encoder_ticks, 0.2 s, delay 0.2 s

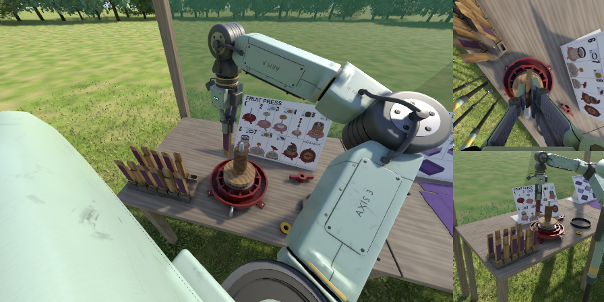R joints 11 116 -73 97 -62 101 9, 560 322 1045, 0 0 -100, 99 -11 0, 7. Torso joints 618. Base. Camera 220 51 1352, 56 45 -69, 62 -78 0
2176,3365,1212,3154,1347,3202,2149,7,618,0,0,2048

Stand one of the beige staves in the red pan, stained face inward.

2304,3365,1213,3147,1343,3208,2206,0,618,0,0,2048
